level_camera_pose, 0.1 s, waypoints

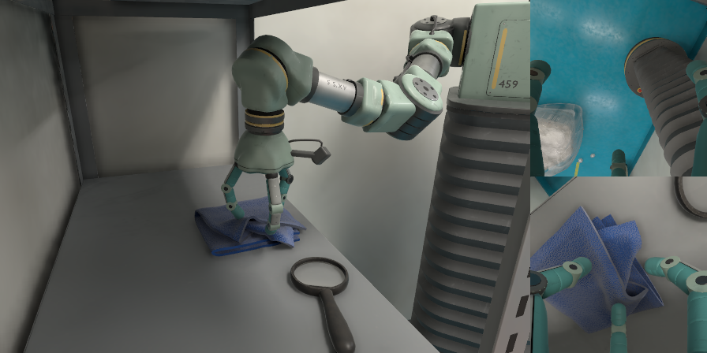R -4 274 568, -2 100 9, -66 5 -75, 63, tips 0 -40 147, 34 19 147, -34 20 147. L 564 124 475, 0 100 0, -90 0 44, 142, tips 0 82 147, 71 -41 147, -71 -41 147. Camera 1275, 0 34 94, 100 0 0
R499568392498600509434505425063t500500500i500500500m500500500 L641531369500600500410500544142t500500500i500500500m500500500

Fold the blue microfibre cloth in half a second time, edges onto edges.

R499575392497599511434506425064m499500500
